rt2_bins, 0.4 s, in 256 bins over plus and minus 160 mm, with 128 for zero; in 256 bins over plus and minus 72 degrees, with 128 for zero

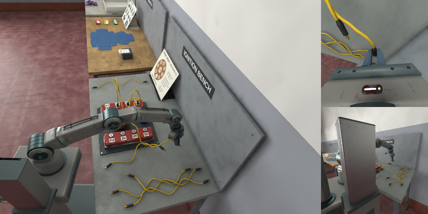R 210 -733 159, -15 -20 -97, 79 -62 0, 14. Base. Camera -518 -511 1210, 70 -8 -71, -3 -100 9

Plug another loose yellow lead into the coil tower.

0 170 183 170 148 111 113 255 128 128 128
